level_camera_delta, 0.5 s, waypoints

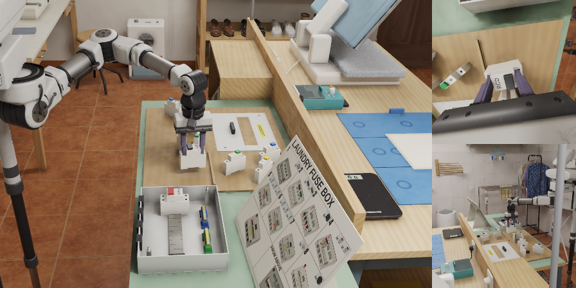R -41 783 1316, 1 100 0, -98 1 -21, 44. Base. Camera 881, 2 50 87, 100 -4 0

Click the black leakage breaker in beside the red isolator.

R487419429500503500490 B500500500
